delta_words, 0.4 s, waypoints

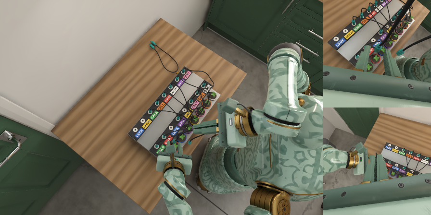R 130 559 129, -70 71 3, 4 -1 100, 3. L 84 769 115, 9 71 70, 99 0 -12, 30. Base. Camera 1030, 5 95 32, 100 -5 0

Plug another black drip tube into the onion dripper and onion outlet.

R right 0 open 1 L right 3 down 1 away 18 tipaway 0 B500500500
